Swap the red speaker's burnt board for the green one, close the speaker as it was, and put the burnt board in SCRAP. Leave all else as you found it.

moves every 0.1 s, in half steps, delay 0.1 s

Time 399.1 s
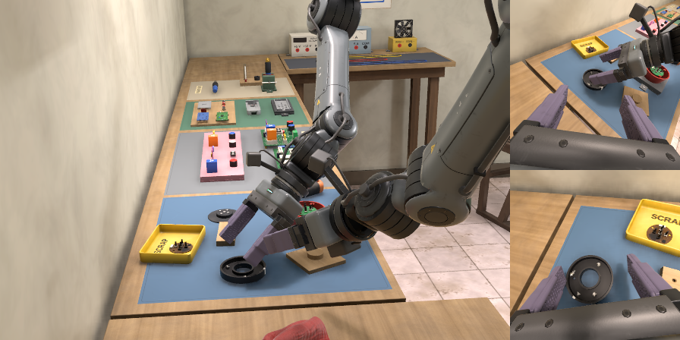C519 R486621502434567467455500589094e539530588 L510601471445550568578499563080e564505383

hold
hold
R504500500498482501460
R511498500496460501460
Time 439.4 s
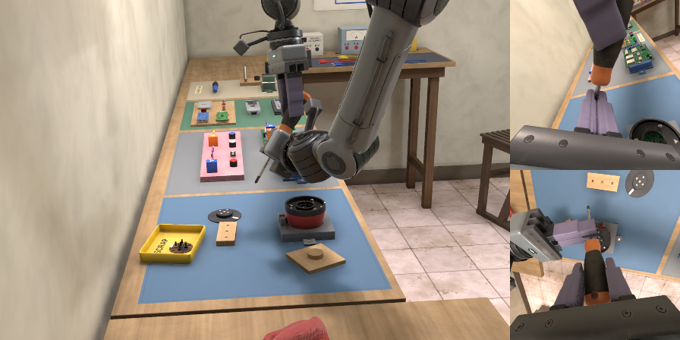C519 R515574549507597479470523593034e512478632 L504590545470523593580558512005e548506451

hold
hold
hold
R500500500500500500513
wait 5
L502500499502500495500
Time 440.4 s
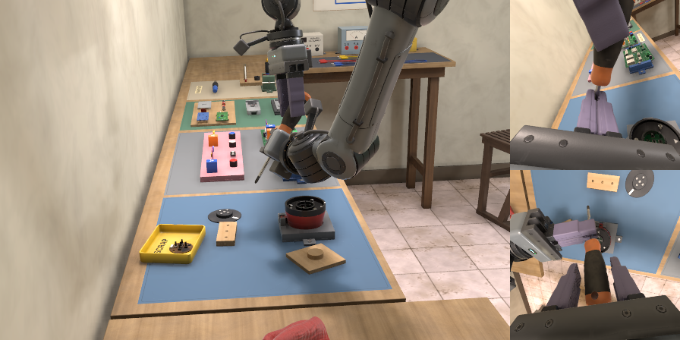C519 R515574549507597479470523593047e512478632 L504590545470523593580558512005e548506451

L507502502505498485500
L514504503506494476500
L521504505509492468500
L523504504511490463500
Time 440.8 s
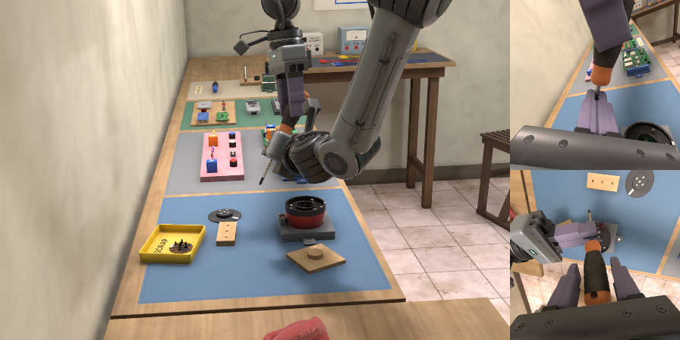C519 R515574549507597479470523593047e512478632 L507590546470523593588543518005e549507450

L524502506513490461500
L527500509513490461500
L525498509513490463500
L524496508510492466500
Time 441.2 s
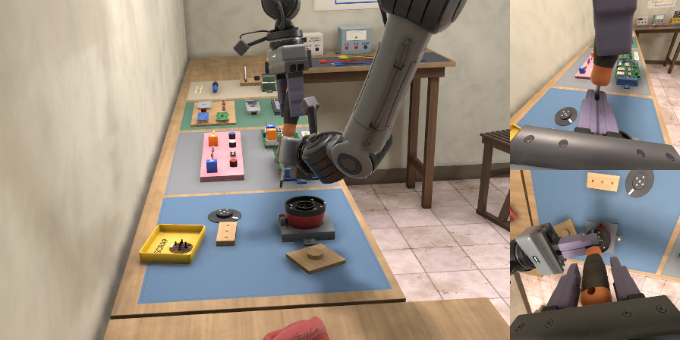C519 R515574549507597479470523593047e512478632 L513591547470523593595514528005e553509448

L517496506507494474500
L510496505506496483500
hold
hold
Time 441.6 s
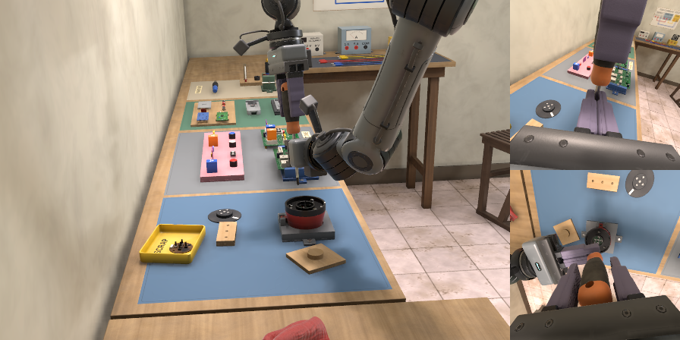C519 R515574549507597479470523593047e512478632 L515590549470523593595499531005e555509447

hold
hold
hold
R500500500500500500473
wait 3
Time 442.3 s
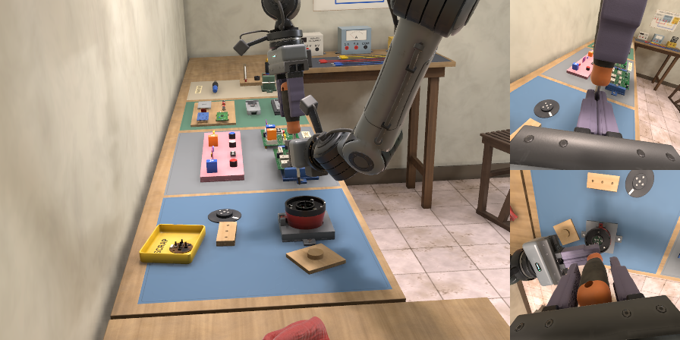C519 R515574549507597479470523593033e512478632 L515590548470523593595499531005e555509447

hold
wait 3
R500502500 L500502500500500500540
R500504500 L500504500500500500540
R500504500 L500504500500500500540
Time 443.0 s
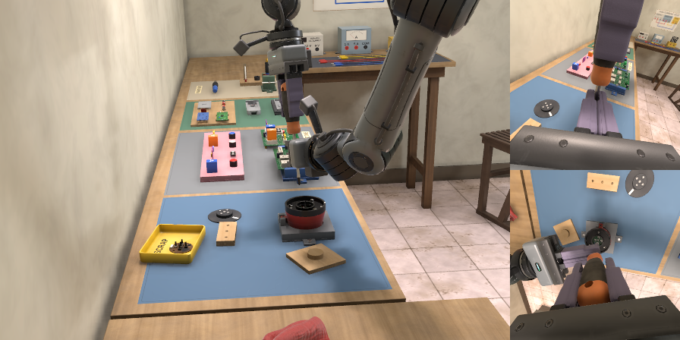C519 R515575549507597479470523593033e512478632 L515590548470523593595499531005e555510447

R499504498 L500504500500500500540
R499504498 L500504500500500500540
R500504500 L500504500500500500540
R500504500 L500504500500500500540
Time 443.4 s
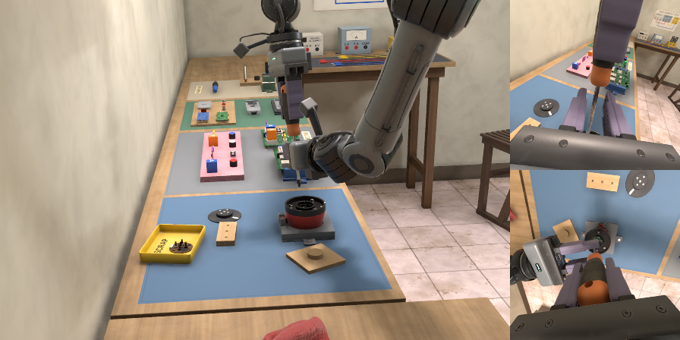C519 R515576549507597479470523593033e512479632 L515591548470523593595499531042e555510447

R500504500 L500506496500500500540
R499502498501496502500 L506508478500500500540
R498502494504490505500 L514516460498498501540
R494504490507486506500 L522536451496490500540
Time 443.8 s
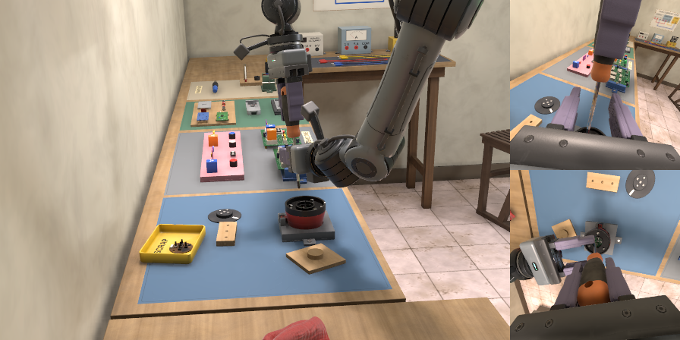C519 R515576549506598480466521592033e511479630 L517593544469523592595500532048e557510446

R491504488509486505500 L524558456494482496540
R491506488510486505500 L521574481492476497531
R490508487511486506500 L514580503490472497500e536554544
R492510484513486506500 L504574516492480497500e528552556
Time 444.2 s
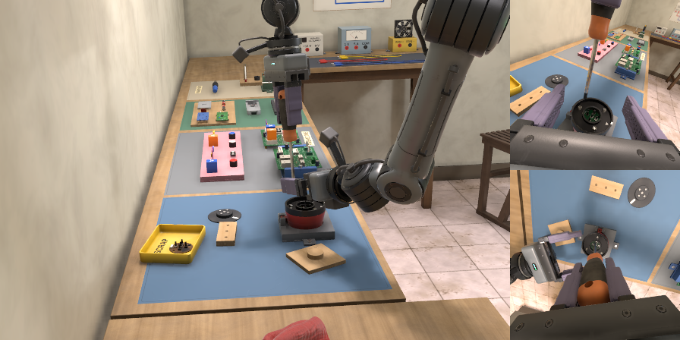C519 R513578545504599489455511588033e510478621 L522610540454530584588499548094e565519450

R495510483515486505500 L495562519495488498500e522544556
R499512481516486507500 L489542515
R503512481515486505500 L494526513
R504510488508486503500 L496514506
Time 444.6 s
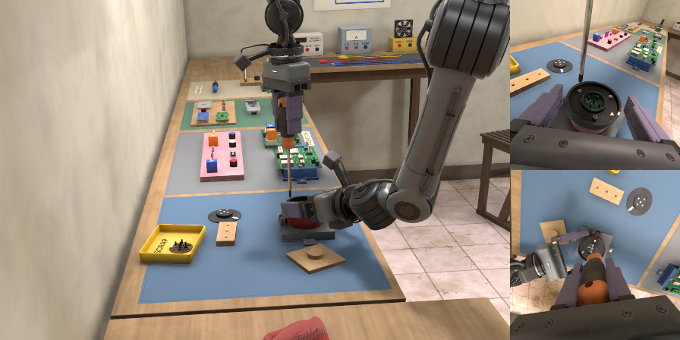C519 R513581542501600499446501584033e510477607 L520618543451531582586500551094e569526460

R500506496503488501500
hold
R500500500500498500500
hold
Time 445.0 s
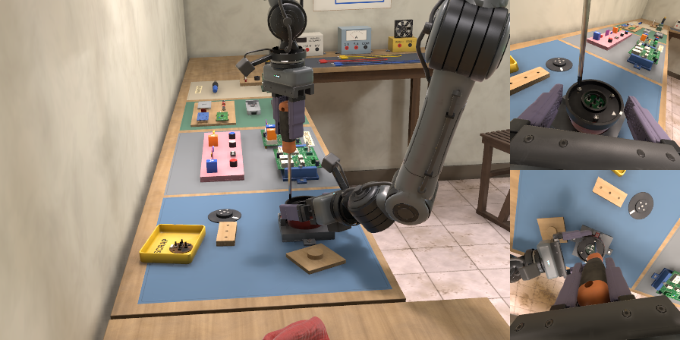C519 R513582541500600501442500581033e511478605 L520619543451531582586500551094e569527461

hold
L500500500500500500478
hold
hold
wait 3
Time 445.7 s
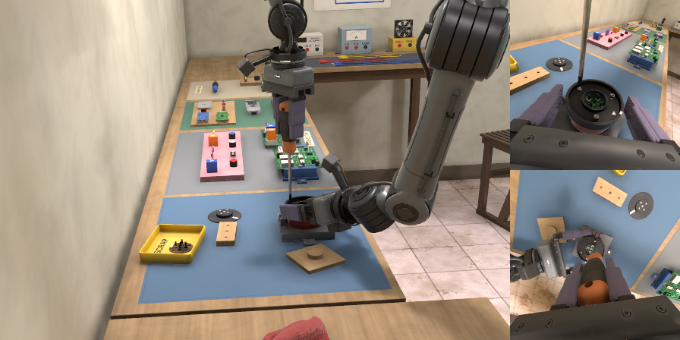C519 R513582541500600501442500581033e511478605 L520619543451531582586500551081e569527461

hold
hold
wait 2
R500500500500460500500
R500500500500420500500
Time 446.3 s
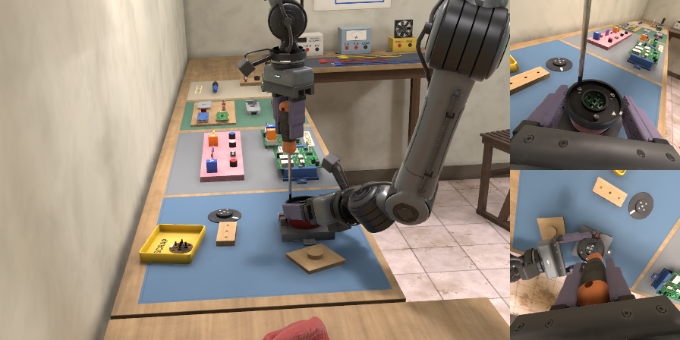C519 R513582541500600501432500574033e510477605 L520619543451531582586500551081e569527461

R500500500500408500500e494462479
R500500500500408500500
R500500500500406500500
R501500502500406500500
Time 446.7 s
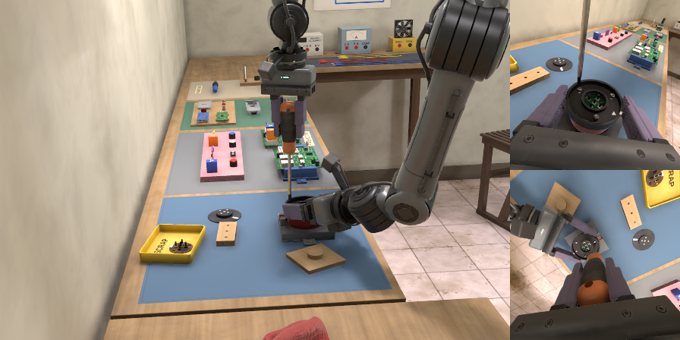C519 R513582541499600501401499512033e509469601 L520619543451531582586500551081e569527461

R501500502500406500500
R501500502500406500500e499484492
R500500500500406500500e500498500
R500500500500412500500e500500504
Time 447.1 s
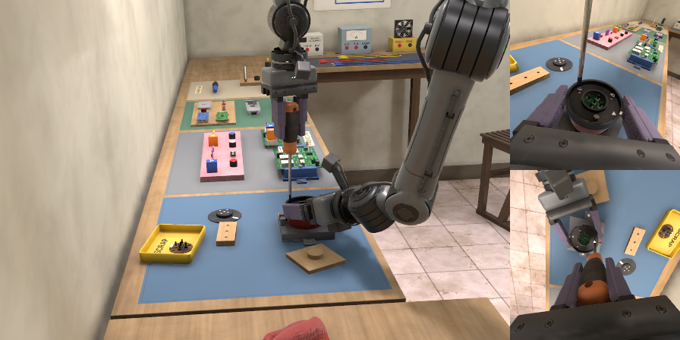C519 R513582542499600500422499437033e509465599 L520619543451531582586500551081e569527461

R500500500500446500500
hold
R500498500500496500500
hold
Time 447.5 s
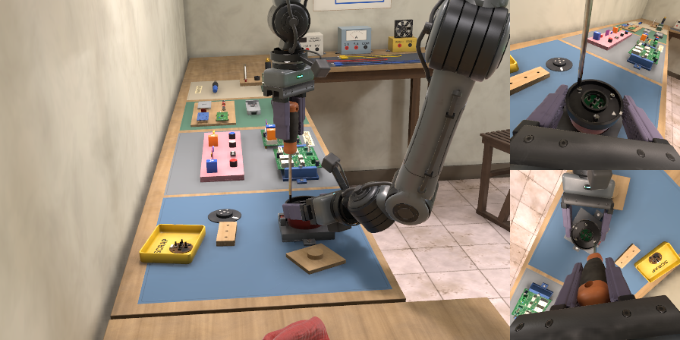C519 R513582542499600500434499425033e509465599 L520619543451531582586500551081e569527461

hold
R500514500
R500524500502510499500
R500518500502550499500
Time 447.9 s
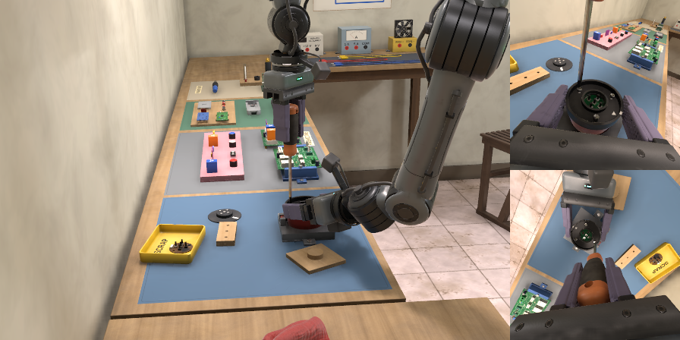C519 R513584542499600500432500427033e510467598 L520619543451531582586500551081e569527461

R500508500500594500500
R500508500499616503500
R500508500499620503500
R498508501498620501500
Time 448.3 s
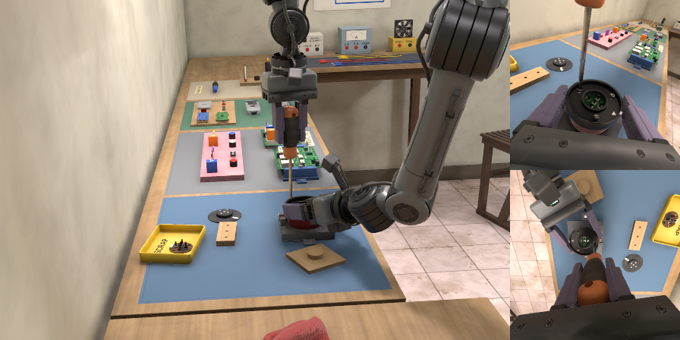C519 R513584541499600502400500497033e510475602 L520619543451531582586500551081e569527461

R498508501498620501500
R498508501498620501500
R500508500498620501500
R500508500498620501500
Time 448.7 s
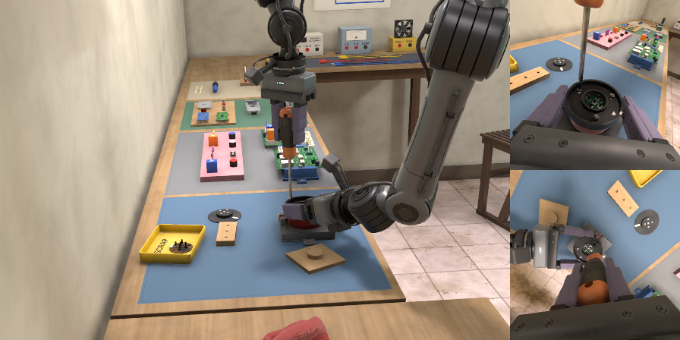C519 R513584541500600501435499576033e512484606 L520619543451531582586500551081e569527461

R500508500500620500500
R498508501500620500500e507520508
R501508502498620501500e503508507
R501508502498620501500e503508507
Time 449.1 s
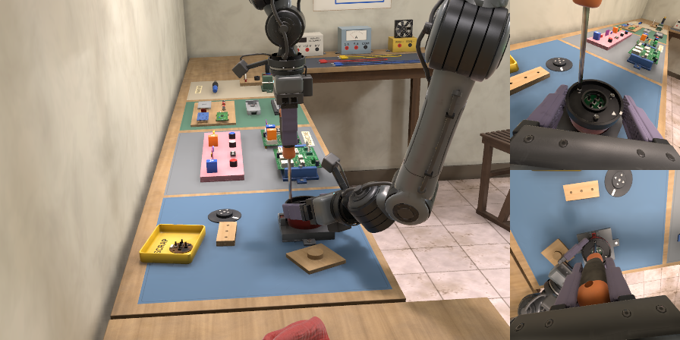C519 R512584541501600501518499598033e514488608 L520619543451531582586500551081e569527461

R501508502498620501500e502506506
R501508502500620500500e502508506
R501508502500620500500e504512505
R503508501498620501500e506514509
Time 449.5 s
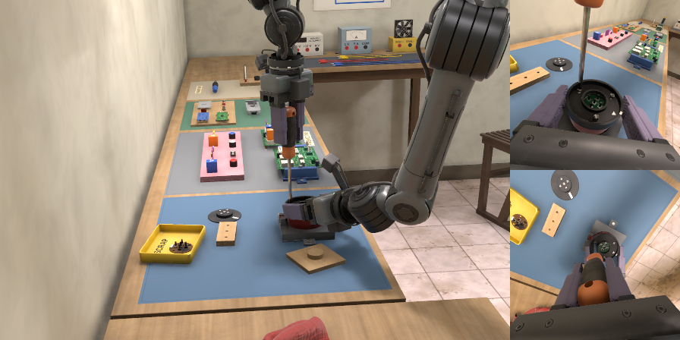C519 R512585542501600501588499547033e514489609 L520619543451531582586500551081e569527461

R503508501498620501500e503506507
R502508499500620500500e504510505
R502508499500620500500e504510505
R503508501498620501500e505512507
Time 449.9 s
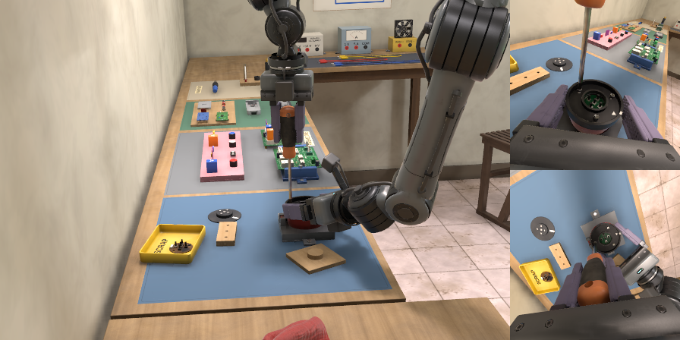C519 R513585542500600500587500451033e515490610 L520619543451531582586500551081e569527461

R501508502498610501500e501504508
R500508500498570501500e500500504
hold
hold
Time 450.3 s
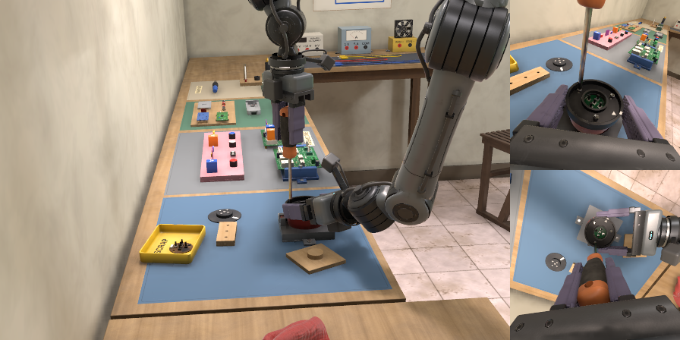C519 R513585542500600500560500420033e515490610 L520619543451531582586500551081e569527461

hold
R500500500
R500492500498494501500e490478502
R500490500498452501500e483458494
R498492501500406500500e484456487
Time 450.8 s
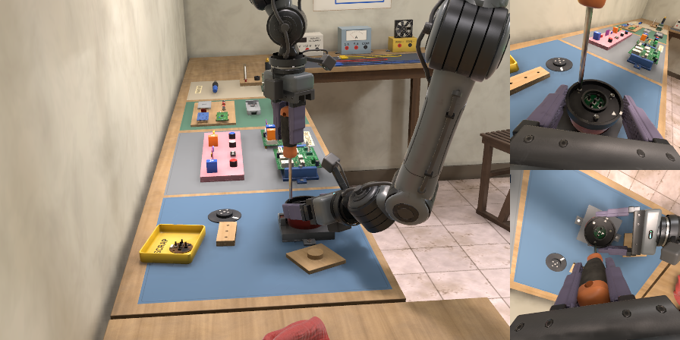C519 R513584542500600499565500424033e513486610 L520619543451531582586500551081e569527461

R500496500500386500500e487460484
R499498498500382500500
R499500498500382500500
R500500500500382500500
